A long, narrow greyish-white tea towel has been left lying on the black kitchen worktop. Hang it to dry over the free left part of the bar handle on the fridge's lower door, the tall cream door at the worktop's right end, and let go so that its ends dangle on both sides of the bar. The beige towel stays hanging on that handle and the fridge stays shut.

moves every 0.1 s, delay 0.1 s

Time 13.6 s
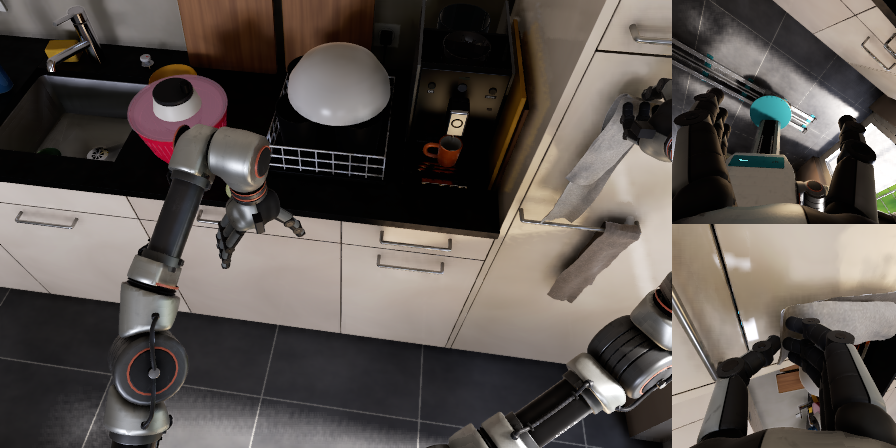C555 R626632408513534593495594466000t500488645i523511647m500506642r477511647e619690324 L464692380500600500594500534126t500576645i523426647m500426647r477426647e431674315

R502501515
R503504521
R503508522
R502517515
R501526506
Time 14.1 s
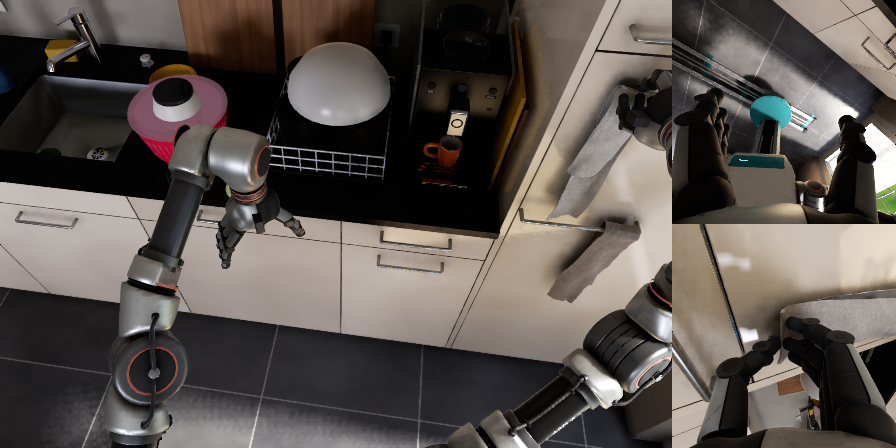C555 R627635417513535593495594466000t500488645i523511647m500506642r477511647e618691326 L464692380500600500594500534126t500576645i523426647m500426647r477426647e431674315

R501531501
R500532500
R500531499
R499530497
R499527492
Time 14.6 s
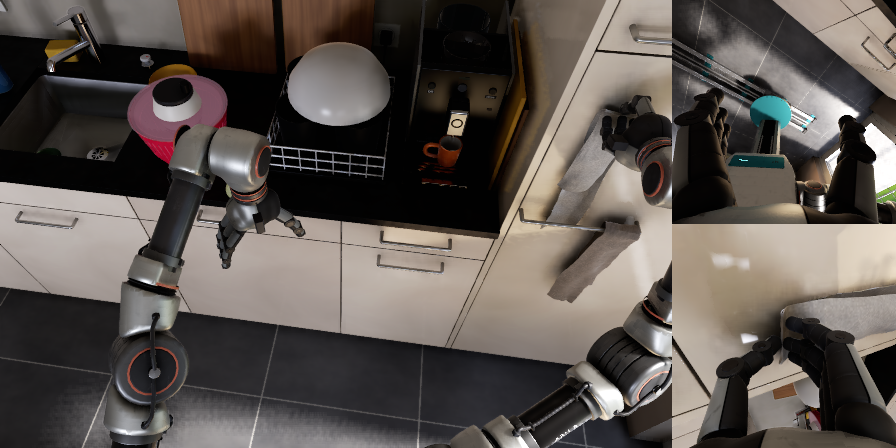C555 R627652417514534593495594466000t500488645i523511647m500506642r477511647e625706322 L464692380500600500594500534126t500576645i523426647m500426647r477426647e431674315

R498524486
R497521481
R497520480
R498523482
R498527486
